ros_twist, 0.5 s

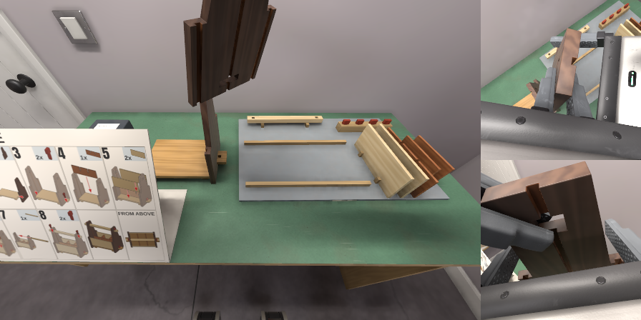R 448 -1 467, 70 70 -17, 71 -71 -1, 110. L 423 -8 508, 62 -32 -72, -68 -68 -28, 15. Base. Head 0 49. Camera 119 0 458, 66 0 -75, 0 -100 0

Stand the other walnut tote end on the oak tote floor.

right_twist: {linear: {x: -0.083, y: -0.102, z: 0.030}, angular: {x: -0.02, y: 0.05, z: -0.07}}
right_gripper: {position: 0.110}
left_twist: {linear: {x: 0.001, y: 0.002, z: 0.002}, angular: {x: 0.00, y: 0.00, z: 0.02}}
left_gripper: {position: 0.000}
cmd_vel: {linear: {x: 0.000, y: 0.000}, angular: {z: 0.000}}
head: {pan: 0.00, tilt: 0.00}
